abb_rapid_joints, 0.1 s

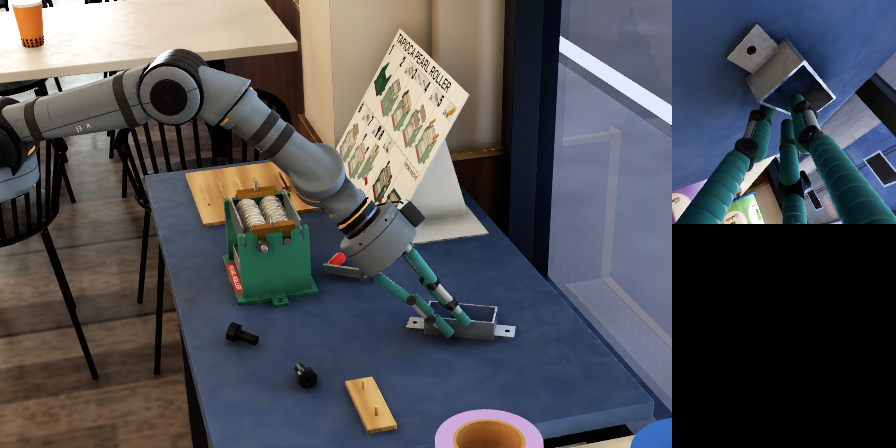R joints -35 56 67 66 -40 8 41, 807 -164 31, 59 -30 -75, 46 89 1, 22. Torso joints 725. Base. Camera 317 -1519 880, 21 88 -43, 97 -24 -4
MoveAbsJ [-35.2,55.6,66.7,66.0,-39.8,8.3,41.1], vmax, fine, tool0;
g_MoveTo 21.6;
Set_torso [724.7];
Set_base [0.0,0.0,0.0];

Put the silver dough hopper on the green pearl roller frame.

MoveAbsJ [-35.2,55.6,67.7,65.0,-39.9,8.2,41.3], vmax, fine, tool0;
Set_base [0.0,-0.2,0.0];
